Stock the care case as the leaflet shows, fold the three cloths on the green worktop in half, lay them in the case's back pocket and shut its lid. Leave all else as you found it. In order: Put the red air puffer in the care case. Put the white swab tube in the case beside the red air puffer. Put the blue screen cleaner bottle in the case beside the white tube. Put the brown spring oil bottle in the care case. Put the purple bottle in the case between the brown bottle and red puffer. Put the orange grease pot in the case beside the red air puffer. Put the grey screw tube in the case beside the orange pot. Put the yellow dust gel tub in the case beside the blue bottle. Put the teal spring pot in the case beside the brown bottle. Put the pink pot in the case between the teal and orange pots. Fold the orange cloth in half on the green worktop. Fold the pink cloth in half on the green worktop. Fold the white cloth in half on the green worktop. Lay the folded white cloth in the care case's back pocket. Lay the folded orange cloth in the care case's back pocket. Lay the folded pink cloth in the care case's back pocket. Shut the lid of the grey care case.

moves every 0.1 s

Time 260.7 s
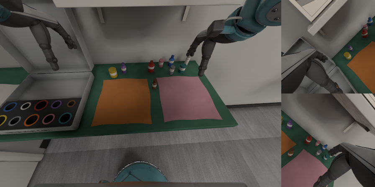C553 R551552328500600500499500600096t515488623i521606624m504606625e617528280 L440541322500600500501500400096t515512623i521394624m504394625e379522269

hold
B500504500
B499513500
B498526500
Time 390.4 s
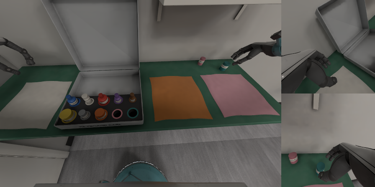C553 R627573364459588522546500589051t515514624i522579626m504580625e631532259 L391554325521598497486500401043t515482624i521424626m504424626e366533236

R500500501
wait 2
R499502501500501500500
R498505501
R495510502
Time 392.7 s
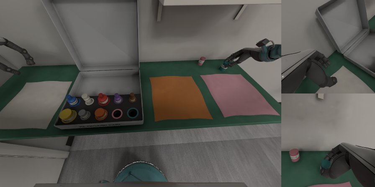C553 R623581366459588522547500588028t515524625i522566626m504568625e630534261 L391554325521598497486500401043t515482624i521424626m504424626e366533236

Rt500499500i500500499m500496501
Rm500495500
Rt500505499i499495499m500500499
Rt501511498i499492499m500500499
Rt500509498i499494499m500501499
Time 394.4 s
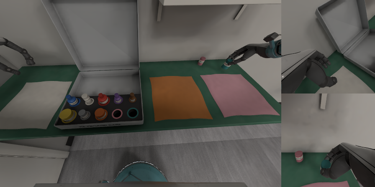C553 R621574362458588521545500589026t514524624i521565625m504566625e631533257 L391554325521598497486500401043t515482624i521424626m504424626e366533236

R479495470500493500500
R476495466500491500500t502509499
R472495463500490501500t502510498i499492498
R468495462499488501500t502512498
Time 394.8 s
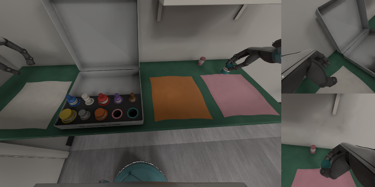C553 R610572348456588516534499594026t515524624i521565625m504566625e635534245 L391554325521598497486500401043t515482624i521424626m504424626e366533236

R464495463499486500500i499491498
R462495467500484500500
R461497472499484501500
R462497476499484501500
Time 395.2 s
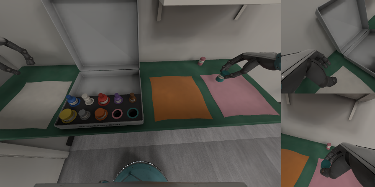C553 R594570333454589506513500599026t515525624i521566626m504566625e636534237 L391554325521598497486500401043t515482624i521424626m504424626e366533236

R462496479500483501500
R462496480500483500500
R462497481499484500500
R462497482499484501500
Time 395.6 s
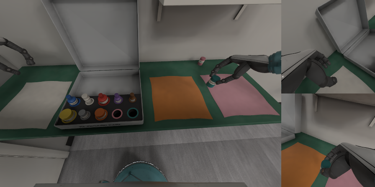C553 R578569324454589495489500599026t515525624i521566626m504566625e636534238 L391554325521598497486500401043t515482624i521424626m504424626e366533236

R462497482500484501500
R462496482500484500500
R462496481500484500500
R462497481499484501500e498494517
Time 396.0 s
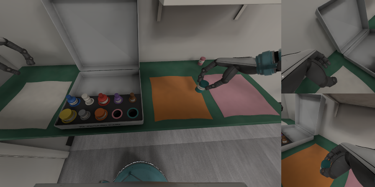C553 R562567315457589484465500594026t515525624i521566626m504566625e636533243 L391554325521598497486500401043t515482624i521424626m504424626e366533236

R463497481499484501500e496492519
R463496482500484500500
R462497482500485500500
R460497482500485500500
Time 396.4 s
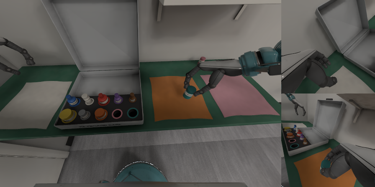C553 R546566307462589474444500583026t515525624i521566626m504566625e633530252 L391554325521598497486500401043t515482624i521424626m504424626e366533236

R458496482500484501500
R455497483500484501500
R452497484500485500500
R452497486500487500500e472489542
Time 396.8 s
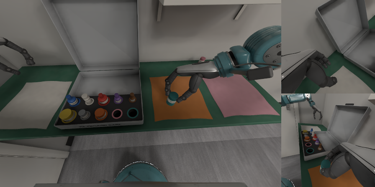C553 R526564299469589466426500568026t515525624i521566626m504566625e625527269 L391554325521598497486500401043t515482624i521424626m504424626e365533236

R453498489500488501500e471490539 L500500500
R457499491500490501500e467491536
R460500493500492500500e468493532
R464499495500493501500e471494526
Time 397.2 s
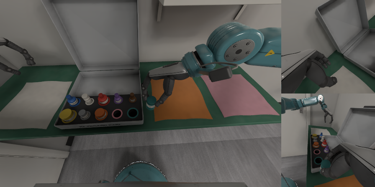C553 R508564294475589461417501555026t515525624i521566626m504566625e611523285 L391555325521598497486500401043t515482624i521424626m504424626e366533236

R468498495500494501500
R473502496500495500500
R478506497500496500500
R485510498500497501500
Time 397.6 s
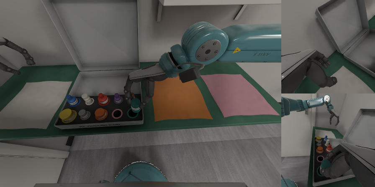C553 R496565292478588459412501548026t515525624i521566626m504566625e600522293 L391554325521598497486500401043t515482624i521424626m504424626e366533236

R492512499
R496511499
R499508500
R500505500
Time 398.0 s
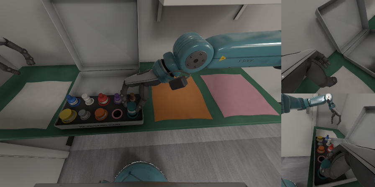C553 R493569292478588459412500547026t515525624i521566626m504566625e598525295 L391554325521598497486500401043t515482624i521424626m504424626e366533236

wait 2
R500500500
hold
R500501500
R500502499501500499500
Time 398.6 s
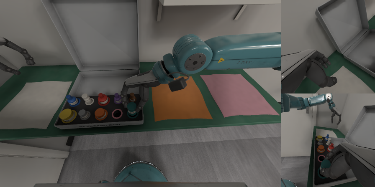C553 R493570292478588459412500547026t515525624i521566626m504566625e598525295 L391554325521598497486500401043t515482624i521424626m504424626e366533236

R500503499
R500503500
R500503500t500511498i500490497
R500503500
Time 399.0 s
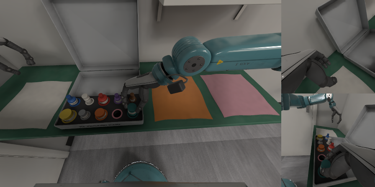C553 R493572292478589459412500547026t515525625i521565626m504566625e598525295 L391554325521598497486500401043t515482624i521424626m504424626e366533236

R500503500
R500503500
R500503500
R500504500
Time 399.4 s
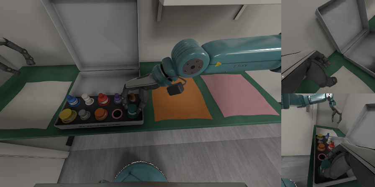C553 R493573292478589459412500547026t514525625i522565626m504566625e598526295 L391554325521598497486500401043t515482624i521424626m504424626e366533236

R500505500t503511497m500499500
R500505500
R500505500
R500506500t502509498i499492498
